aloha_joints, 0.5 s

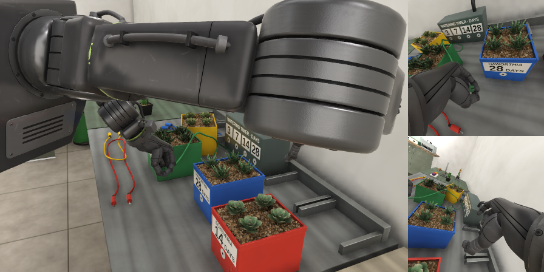R joints 72 108 -91 112 151 -34 -62, 390 -407 1031, 19 38 -91, 84 41 34, 44, tips 13 0 101, 12 78 102, 5 36 62, -8 33 55, -18 33 50. L joints 79 2 -112 116 35 -75 133, 330 -144 907, -17 -35 -92, -99 6 16, 0, tips 10 -37 92, 18 -33 86, 5 -37 57, -8 -34 55, -18 -33 50. Torso joints 772. Base. Camera -226 -548 1300, 81 44 -38, 48 -88 1
[1.378, 0.042, -1.948, 2.024, 0.604, -1.303, 2.320, 0.00, 0.010, -0.037, 0.092, 0.018, -0.033, 0.086, 0.005, -0.037, 0.057, -0.008, -0.034, 0.055, -0.018, -0.033, 0.050, 1.254, 1.892, -1.593, 1.953, 2.635, -0.602, -1.087, 0.55, 0.013, 0.000, 0.101, 0.012, 0.078, 0.102, 0.005, 0.036, 0.062, -0.008, 0.033, 0.055, -0.018, 0.033, 0.050, 0.772, 0.000, 0.000, 0.000]

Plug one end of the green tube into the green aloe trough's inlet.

[1.171, -0.028, -2.028, 1.885, 0.459, -1.314, 2.274, 0.00, 0.015, -0.037, 0.090, 0.016, -0.043, 0.091, 0.005, -0.036, 0.062, -0.008, -0.034, 0.054, -0.017, -0.033, 0.049, 1.254, 1.891, -1.593, 1.954, 2.634, -0.600, -1.086, 0.55, 0.012, 0.000, 0.102, 0.012, 0.078, 0.102, 0.005, 0.036, 0.062, -0.008, 0.033, 0.055, -0.018, 0.033, 0.050, 0.772, 0.000, 0.000, 0.000]
